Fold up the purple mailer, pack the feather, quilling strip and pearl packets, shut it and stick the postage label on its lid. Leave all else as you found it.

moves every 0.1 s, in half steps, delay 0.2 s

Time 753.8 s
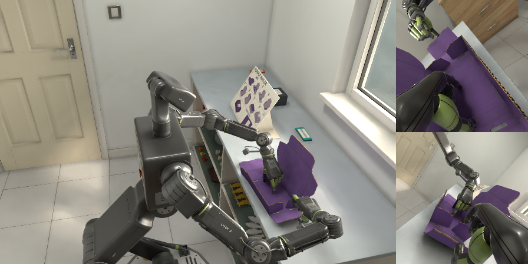C534 R601762494487586549477450583027t516518606i516577608m506544574r490540566l478539560e547740429 L586781552507600503468500595046t516494624i515411625m506457574r490459566l479460559e513729612

R485464544516500505500e499508510
R483468545516500505500
R484470547516500505500t500499500 Lt503496500
R485476544516500505500
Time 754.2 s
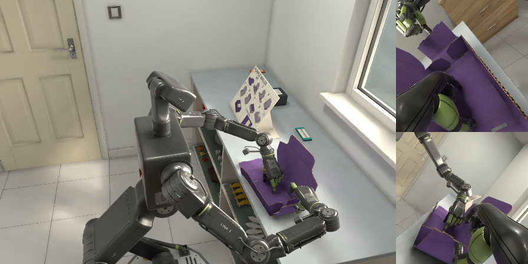C534 R598753503484579559479438576029t516517607i516577608m506544574r490540566l478539560e547742431 L586781552507600503468500595046t516494624i515411625m506457574r490459566l479460559e513729612

R489486526
R498498501502502499500
R513510461495512498500 Lt502496500i499500500
R526520429490520499500
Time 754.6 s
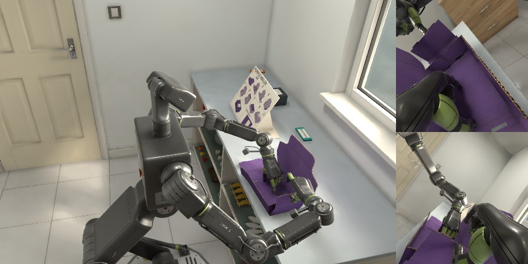C534 R595749512482572567481431569030t516516607i516577608m506544574r490540566l478539560e546744435 L586781552507600502468500595046t516494624i515411625m506457574r490459566l479460559e513729612

R531524418487522498500
R531524418487522498500
R529520419486522499500e481484449
R531520418484522500500e483480452 Lt503496501
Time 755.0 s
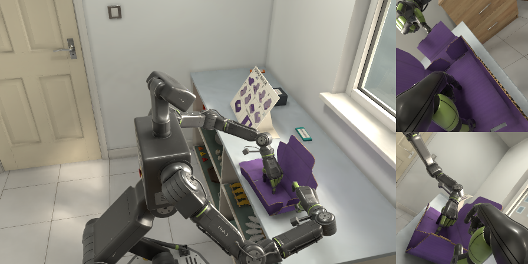C534 R600752499491576564489435575030t516516607i516577608m506544574r490540566l478539560e543744426 L586781552507600502468500595046t516495624i514411625m506457574r490459566l479460559e513729612

R529522419484522500500e483484459
R526522427487522500500e485488467 Li501500501
R516512457e492492481 Li501500500
R503502489497504499500
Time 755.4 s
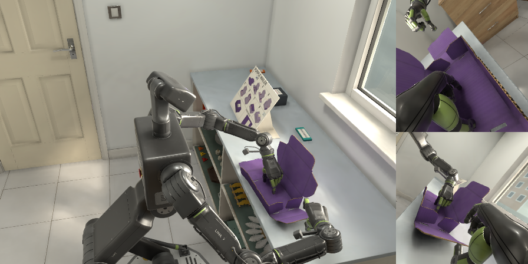C534 R607758481501583556502444583030t516516607i516577608m506544574r490540566l478539560e539741416 L586781552507600502468500595046t516495624i515412625m506457574r490459566l479460559e513729612

R499498503
hold
Ri500501500
Rt501498504i500504506m500500505r500500501
